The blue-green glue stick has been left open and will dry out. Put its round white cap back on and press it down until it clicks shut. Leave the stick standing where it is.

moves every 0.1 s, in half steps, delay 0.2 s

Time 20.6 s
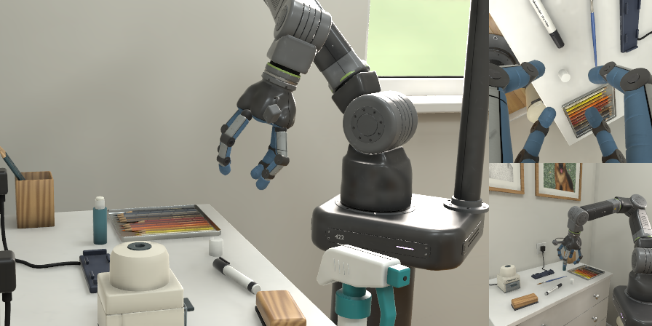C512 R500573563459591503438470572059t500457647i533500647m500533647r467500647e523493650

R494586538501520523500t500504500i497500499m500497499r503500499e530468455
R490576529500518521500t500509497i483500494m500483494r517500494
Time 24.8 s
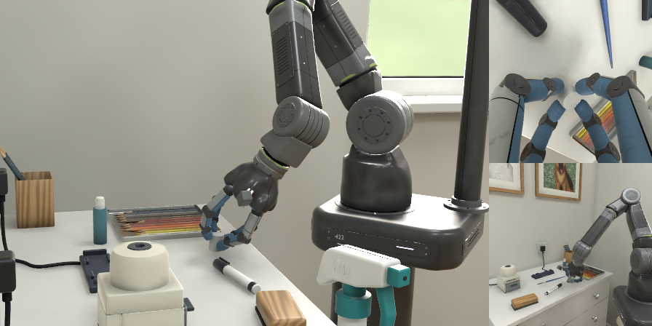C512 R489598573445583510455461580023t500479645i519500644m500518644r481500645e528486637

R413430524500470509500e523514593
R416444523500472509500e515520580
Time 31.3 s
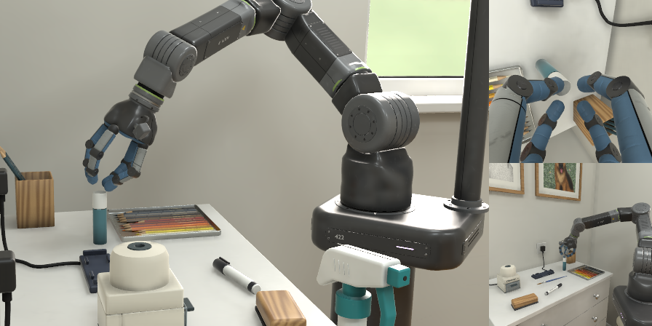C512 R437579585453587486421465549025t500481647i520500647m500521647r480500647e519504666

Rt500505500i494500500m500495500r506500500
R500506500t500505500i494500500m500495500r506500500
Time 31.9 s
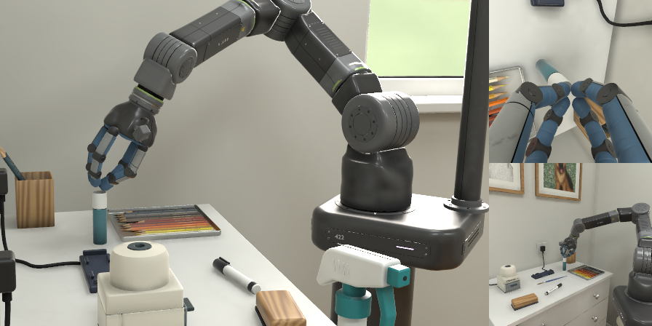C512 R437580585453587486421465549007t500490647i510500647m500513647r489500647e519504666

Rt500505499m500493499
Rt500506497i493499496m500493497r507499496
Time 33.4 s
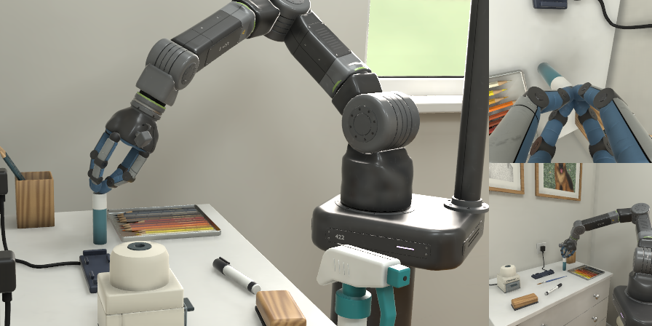C512 R438583584452586486421464549000t500497644i508504648m501512648r493505646e519504665

Ri482496490m498481490r514493493
R499536506
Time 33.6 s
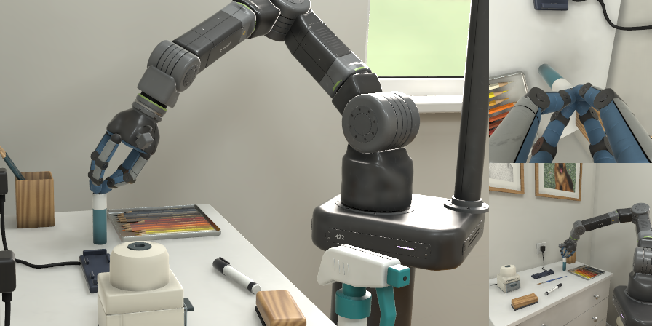C512 R438583584451586486421463549000t500500643i509504648m503514649r495508645e519504665

hold
hold
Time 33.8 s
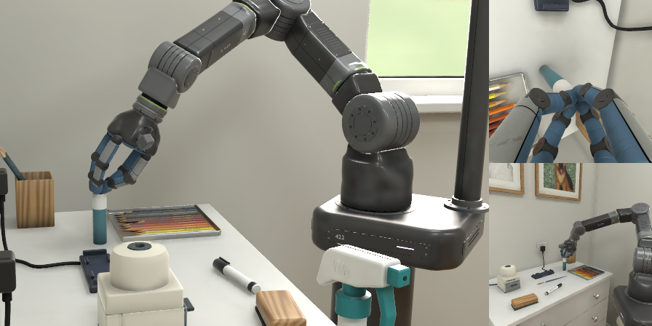C512 R438583584451586486421463549000t500500643i509504648m503514649r495509645e519504665

R497522510
R495510509
R492496509
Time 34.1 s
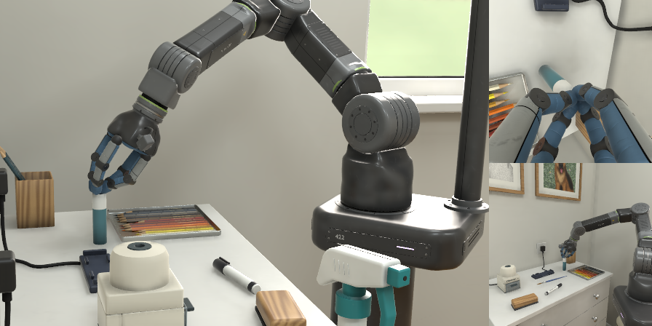C512 R438583584451586486421463549000t500501642i509504648m504514649r495509645e519504665

R492486509
R494476506500500500500t500505498
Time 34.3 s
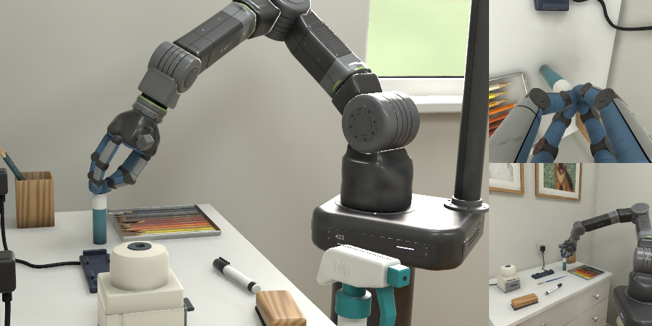C512 R438583584452586486421464549000t500500643i509504648m504514649r495508645e519504665

R500464504498500503500t500506497i482498490r514494493
R511446504498500508500t500500498i491499493m497491493r506497495
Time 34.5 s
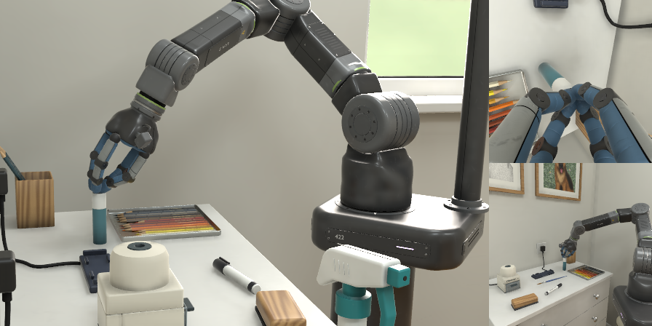C512 R437582585453587486421464549000t500497645i509501649m503511649r494505647e519504666

R526432508497500510500t500486501i506499497m497506497r491497499
R541426512498500512500t500482500i517499498m497516498r480497499
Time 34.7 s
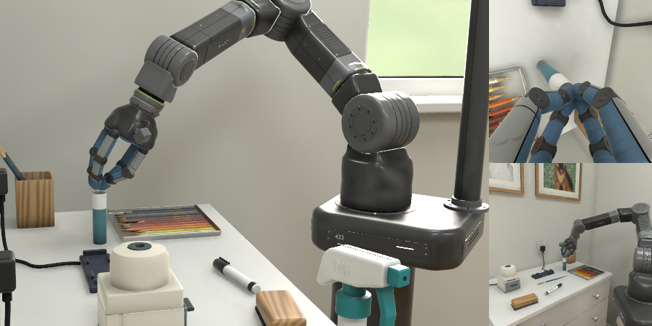C512 R437579585452586486421464549000t500496646i509501649m503511648r493505647e521503666

R553428516497500514500t500479502i517500499m497517500r480497500
R559438517497500514500t500486501r485497501
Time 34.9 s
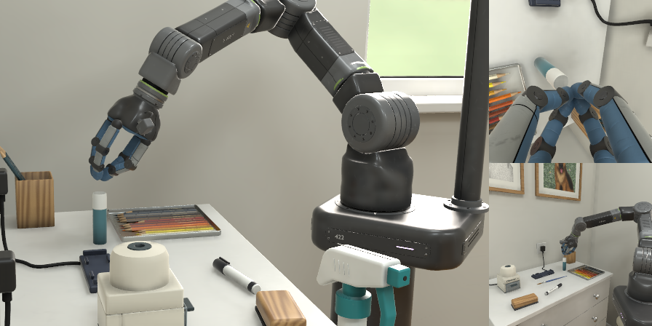C512 R439574586449585485422462550006t500490645i511500646m502512646r490503646e525501668

R557450516496500511500
R548466513498500508500
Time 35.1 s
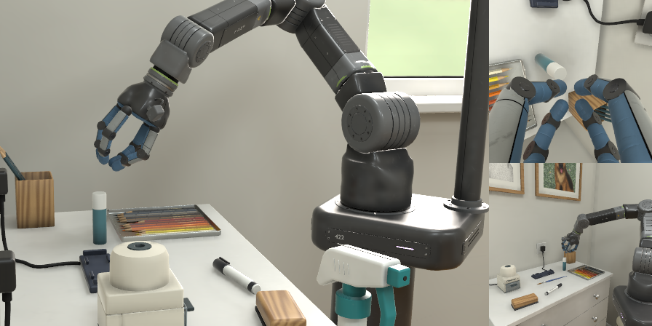C512 R443568587446582484424459550031t500477646i523500646m500524646r477502646e532498671

R534478510499500506500m500501500r499500500
R519490506i501500500
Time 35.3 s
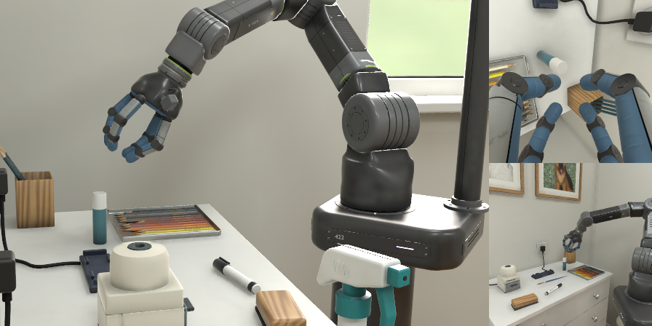C512 R448564588443580483425457551039t500473647i527500646m500528647r473500646e537497673

hold
hold
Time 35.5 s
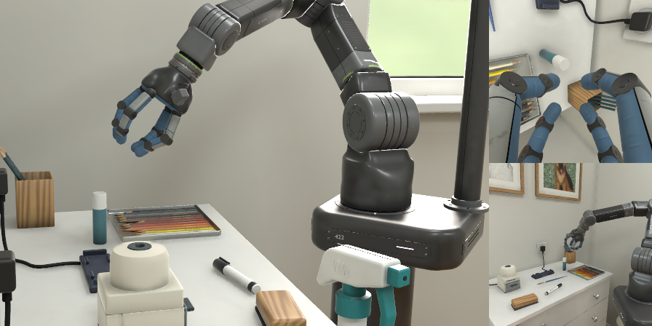C512 R451562589442579483426456551040t500472647i527500647m500528647r472500646e539497674

R500500500
hold
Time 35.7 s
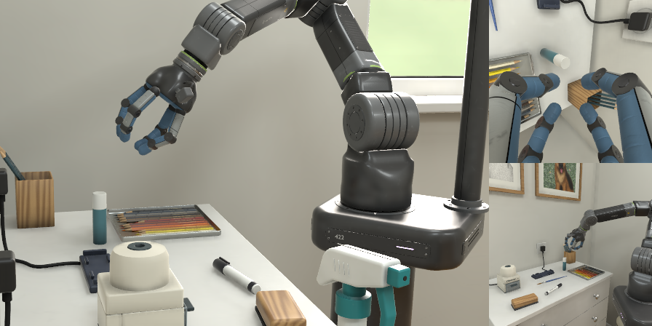C512 R451562589441579483426456551040t500472647i528500647m500528647r472500646e539497674

hold
hold
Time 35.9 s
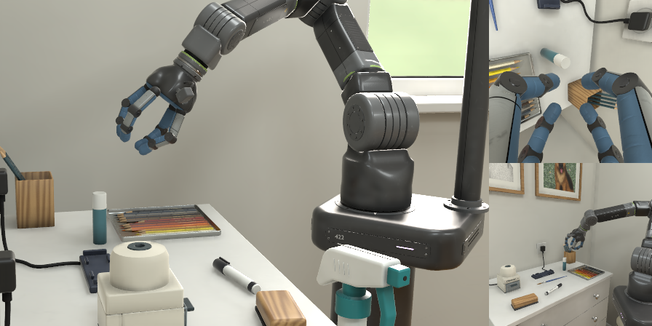C512 R451562589441579483426456551040t500472647i528500647m500528647r472500646e539497674

hold
hold
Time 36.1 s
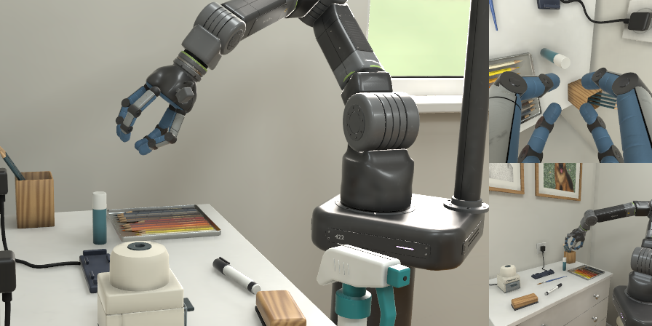C512 R451562589441579483426456551040t500472647i528500647m500528647r472500646e539497674

hold
hold
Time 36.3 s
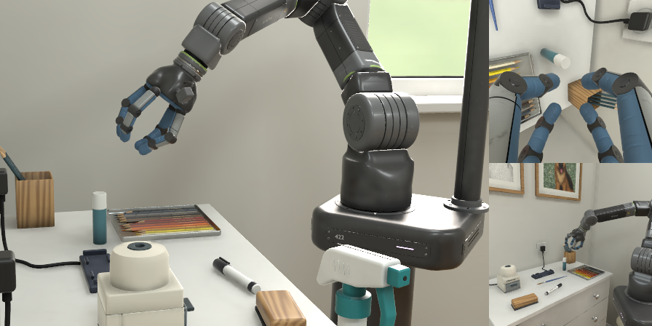C512 R451562589441579483426456551040t500472647i528500647m500528647r472500646e539497674

hold
hold
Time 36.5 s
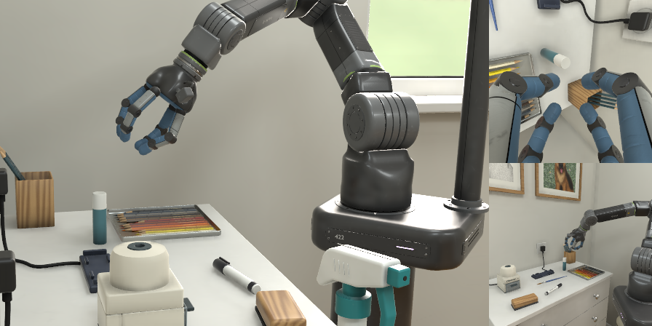C512 R451562589441579483426456551040t500472647i528500647m500528647r472500646e539497674

done
